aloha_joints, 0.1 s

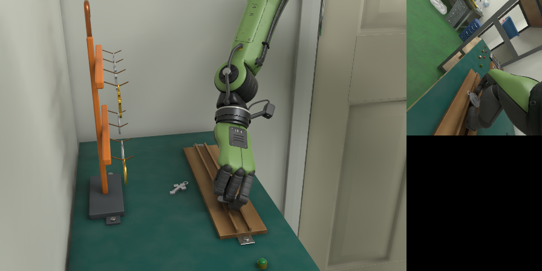R joints -51 83 84 15 44, 340 -538 10, 20 -24 -95, 81 59 2, 21, tips 16 22 107, 17 72 107, 6 43 74, -10 40 66. Torso joints 707. Camera 980 -296 438, -84 -37 -40, -41 91 0
[-0.883, 1.442, 1.470, 0.267, 0.769, 0.22, 0.016, 0.022, 0.107, 0.017, 0.072, 0.107, 0.006, 0.043, 0.074, -0.010, 0.040, 0.066, 0.707]

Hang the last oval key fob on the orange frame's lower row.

[-0.884, 1.442, 1.469, 0.267, 0.769, 0.18, 0.017, 0.027, 0.107, 0.017, 0.067, 0.107, 0.006, 0.043, 0.074, -0.010, 0.041, 0.065, 0.707]
